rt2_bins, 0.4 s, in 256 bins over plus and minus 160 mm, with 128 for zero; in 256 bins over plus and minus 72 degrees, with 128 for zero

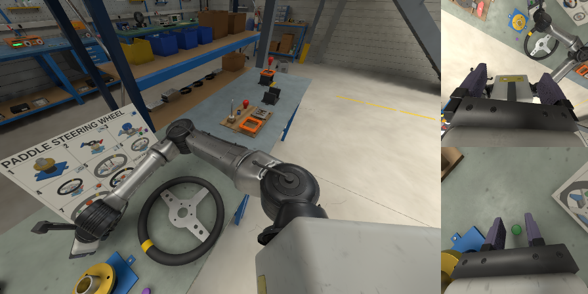R 605 -142 46, 62 28 -73, 42 -91 0, 38. L 445 -7 598, 3 -4 -100, -18 -98 4, 94. Base. Head -85 46. Camera 167 -80 584, 6 -69 -72, -100 -8 0

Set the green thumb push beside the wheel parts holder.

0 128 128 114 129 128 128 152 128 128 128 128 128 128 0 128 128 128 128 128
